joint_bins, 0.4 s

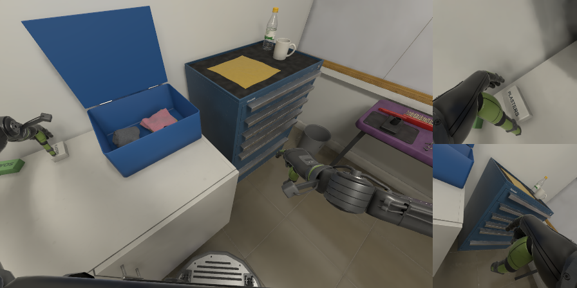R joints 43 71 -64 143 17 -65 72, 401 -197 125, 27 8 -96, 94 16 28, 54, tips 15 -1 125, 15 94 125, 7 43 74, -10 41 66, -21 39 60. L joints 59 65 -59 38 70 -41 18, 515 724 65, 5 4 -100, -75 -66 -6, 96, tips 15 12 123, 21 -105 124, 4 -106 125, -12 -107 122, -28 -103 103. Torso joints 396. Base. Head 3 49. Camera 100 5 582, 66 3 -75, 5 -100 0

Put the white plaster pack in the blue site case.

128 128 128 128 128 128 128 145 128 128 128 128 128 128 128 128 128 128 128 128 128 128 128 128 121 130 116 131 132 120 254 128 128 128 128 128 128 128 128 128 128 128 128 128 128 128 128 128 128 128 128 128
